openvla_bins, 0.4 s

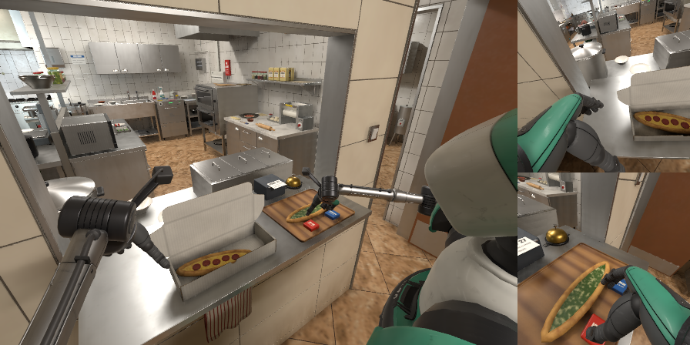R 227 143 941, -31 69 65, 70 -30 65, 78, tips 15 1 124, 24 93 126, 6 94 126, -10 40 66, -21 39 60. L -229 160 476, 22 71 67, 83 23 -51, 96, tips 15 12 123, 21 -106 124, 4 -106 125, -13 -107 122, -28 -104 102. Base. Camera 606, 0 -91 -42

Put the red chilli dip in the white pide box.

128 128 128 128 128 128 207 128 128 128 128 128 128 128 128 128 128 128 128 128 128 128 128 128 128 128 128 128 255 128 128 128 128 128 128 128 128 128 128 128 128 128 128 128 158 197 100
